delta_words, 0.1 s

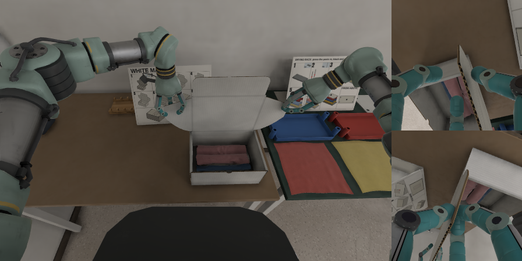R 354 460 500, -56 82 10, -18 0 -98, 0, tips 0 -10 146, 5 3 146, -5 5 146. L -94 453 481, 0 100 -2, -20 2 98, 40, tips 0 28 147, 24 -14 147, -24 -14 147. Base. Head 0 50. Camera 723, 0 77 64, 100 0 0

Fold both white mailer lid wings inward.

R up 1 near 2 cw 1 tipleft 1 open 8t500515492i481489486m519488486 L near 3 ccw 1 close 1t500500501i500500500m500500500 B500500500
